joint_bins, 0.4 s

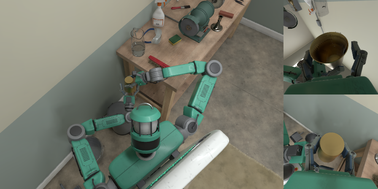R joints 134 65 69 133 87 44 37, 465 -202 1092, 61 54 -58, 65 -76 -1, 57. L joints 88 -3 75 104 -33 76 -69, 466 -213 1053, 71 -60 37, 64 77 0, 102. Torso joints 226. Base. Camera -137 146 2176, 38 -29 -88, -63 -78 -2

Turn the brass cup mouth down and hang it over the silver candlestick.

128 129 128 127 129 128 125 105 121 138 120 159 118 150 118 223 129 128 128 128
